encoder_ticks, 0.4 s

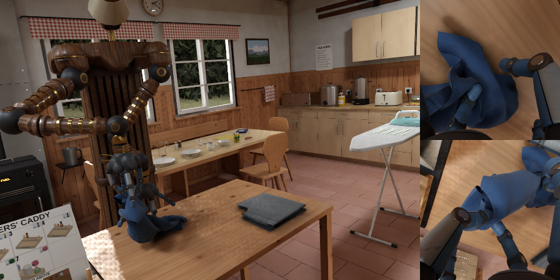R joints 52 72 -103 108 68 -84 -21, 620 -221 1056, 0 0 -100, 17 98 0, 3, tips 0 -7 177, 115 0 177, -1 16 178, -116 0 177. L joints -107 43 107 96 -41 -83 6, 442 -89 851, 0 0 -100, -100 -9 0, 50, tips 0 35 179, 146 0 158, 0 -35 179, -146 0 158. Torso joints 572. Base. Camera 1796 -564 1481, -82 53 -20, 56 82 -10
2638,2863,878,3272,2825,1090,1808,3,0,-7,177,115,0,177,-1,16,178,-116,0,177,833,2540,3260,3139,1577,1105,2112,50,0,35,179,146,0,158,0,-35,179,-146,0,158,572,0,0,2048

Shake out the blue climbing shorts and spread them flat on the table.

2638,2864,879,3273,2827,1089,1808,0,0,21,155,116,0,177,0,-26,143,-116,0,176,842,2549,3268,3133,1570,1116,2102,50,0,34,179,145,0,158,0,-35,179,-146,0,157,571,0,0,2048
